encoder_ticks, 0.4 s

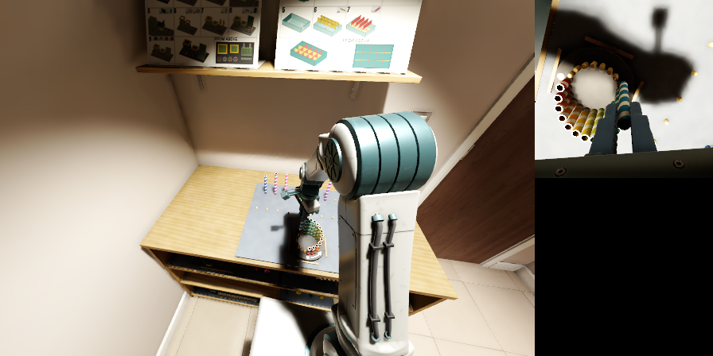R joints -30 21 -17 120 10 40 67, 467 113 956, 1 0 -100, 87 50 1, 12. Torso joints 531. Base. Camera 6 167 1550, 73 15 -66, 20 -98 0
1705,2288,1852,3412,2159,2502,2808,12,531,0,0,2048

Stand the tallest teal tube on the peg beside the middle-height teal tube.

1709,2284,1851,3420,2158,2499,2803,9,531,0,0,2048
